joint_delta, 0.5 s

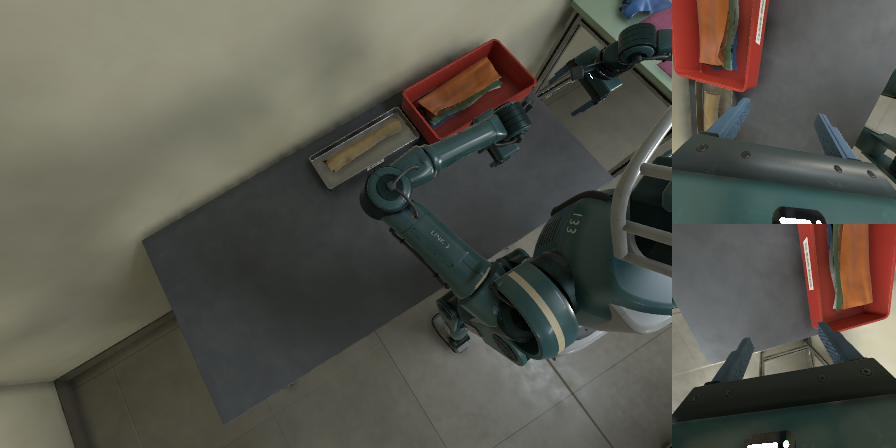R joints 121 75 -119 126 -87 73 -41, 393 -282 213, 20 14 -97, 98 0 21, 90. L joints 102 19 -96 113 -93 75 4, 390 -22 214, 20 -16 -97, -98 1 -20, 90. Torso joints 464. Base. Camera 128 476 1133, 30 -8 -95, -52 -85 -9

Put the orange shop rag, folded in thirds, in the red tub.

done
